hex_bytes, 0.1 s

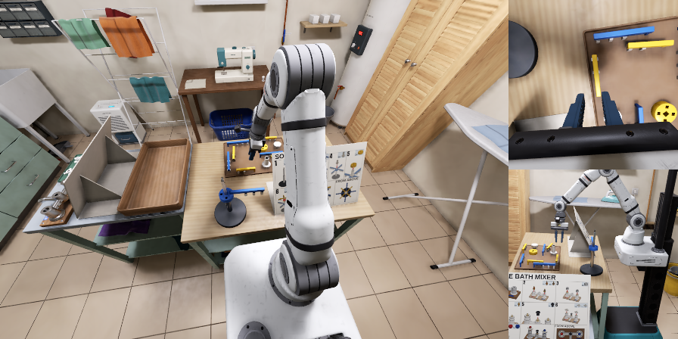R -16 607 580, -21 98 -3, -9 1 100, 26. Base. Head -9 51. Camera 756, 0 78 63, 100 0 0

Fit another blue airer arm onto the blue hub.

7378DE824800800800C3D800800800800800
